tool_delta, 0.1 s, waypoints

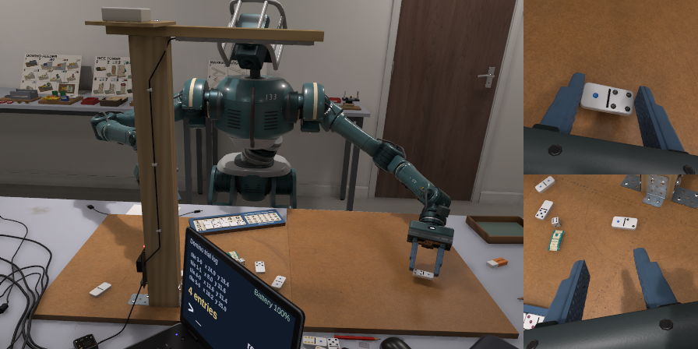R -243 494 1067, 46 64 -62, -80 0 -60, 44. L 441 607 937, -32 61 -73, -92 0 40, 50. Base. Camera 646, 1 36 93, 100 -3 0

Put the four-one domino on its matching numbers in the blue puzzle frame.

R501499499 L509520490499500500496 B500500500
